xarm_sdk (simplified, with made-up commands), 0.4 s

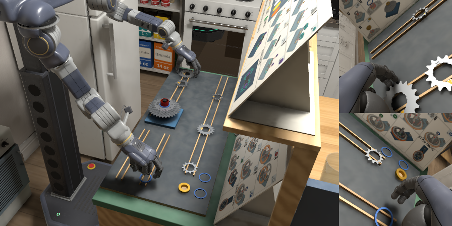R 484 -341 56, 1 0 -100, 100 1 1, 57, tips 15 11 124, 24 83 125, 6 83 125, -10 40 66, -21 39 60. L 434 364 28, 1 0 -100, -100 -1 -1, 80, tips 15 1 125, 24 -95 126, 6 -93 126, -10 -40 66, -22 -39 59. Base. Camera 780 -1077 899, -23 76 -61, 95 30 3
right.set_servo_cartesian([484.0, -341.2, 56.4, 179.2, 0.0, 90.3])
right.set_gripper_position(508)
right.move_thumb(14.6, 10.8, 124.3)
right.move_index(24.0, 83.4, 125.2)
right.move_middle(6.1, 83.0, 125.4)
right.move_ring(-9.8, 40.1, 65.9)
right.move_little(-21.4, 38.6, 59.9)
left.set_servo_cartesian([433.6, 363.5, 27.6, -179.2, -0.1, -89.7])
left.set_gripper_position(707)
left.move_thumb(14.9, 1.0, 124.7)
left.move_index(23.5, -94.7, 125.6)
left.move_middle(6.4, -93.0, 125.5)
left.move_ring(-9.7, -39.8, 65.9)
left.move_little(-21.6, -39.1, 59.4)
base.move(0.0, 0.0, 0.0)

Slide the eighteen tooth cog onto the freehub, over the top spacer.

right.set_servo_cartesian([483.8, -341.0, 56.2, 179.2, 0.0, 90.3])
right.set_gripper_position(506)
right.move_index(23.9, 82.7, 125.2)
right.move_middle(6.1, 82.7, 125.4)
right.move_ring(-9.8, 40.0, 65.8)
right.move_little(-21.2, 38.6, 60.0)
left.set_servo_cartesian([433.6, 363.4, 27.7, -179.2, -0.1, -89.7])
left.set_gripper_position(614)
left.move_thumb(14.9, -3.7, 124.6)
left.move_index(23.6, -88.2, 125.6)
left.move_middle(6.4, -85.0, 125.6)
left.move_ring(-9.9, -39.9, 65.4)
left.move_little(-20.9, -39.1, 59.5)
base.move(0.1, 0.0, 0.0)
